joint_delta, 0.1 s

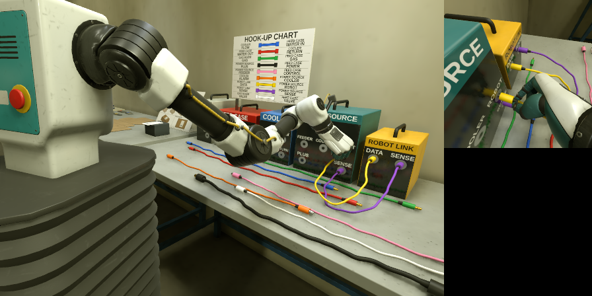R joints 42 32 62 -7 -80 113, 574 -609 110, 58 -7 -81, -40 -89 -21, 0, tips 15 41 123, 17 53 125, 7 44 65, -10 41 57, -21 41 52. Torso joints 319. Base. Camera -379 -506 377, 90 32 -28, 35 -94 3

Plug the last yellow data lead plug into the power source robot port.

R535488447482527494501t504532483i507468481m500500499r500501499l500501499 B500500500
